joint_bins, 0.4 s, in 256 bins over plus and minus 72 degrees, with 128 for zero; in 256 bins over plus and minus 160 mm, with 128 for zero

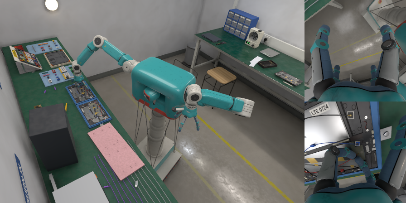R joints 24 112 -75 87 -54 44 -40, 218 -714 13, 0 -1 -100, -99 -15 0, 3, tips 0 -8 111, 96 0 108, 0 8 111, -94 0 111. L joints 115 102 -74 130 -51 103 -33, 271 340 339, 0 0 -100, 0 -100 0, 126, tips 0 73 123, 73 0 123, 0 -73 123, -73 0 123. Torso joints 406. Base. Camera 1041 604 1181, -62 -41 -67, -60 80 7

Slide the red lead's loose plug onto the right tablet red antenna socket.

128 128 128 128 128 128 128 2 128 130 128 128 128 128 128 126 128 128 128 128 128 128 128 128 128 128 128 255 128 128 128 128 128 128 128 128 128 128 128 128 128 128 128 128
